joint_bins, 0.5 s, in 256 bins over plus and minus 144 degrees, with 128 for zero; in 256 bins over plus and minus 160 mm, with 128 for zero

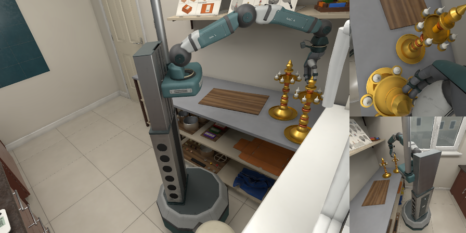R joints -6 60 52 67 -87, 699 30 354, 3 -60 -80, -3 80 -60, 45, tips 15 17 124, 22 77 125, 4 77 125. Torso joints 810. Base. Camera 244 -1036 865, -21 82 -53, 98 15 -15

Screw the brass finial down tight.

129 121 142 122 74 101 129 132 128 128 124 128 128 124 128 128 128 128 128
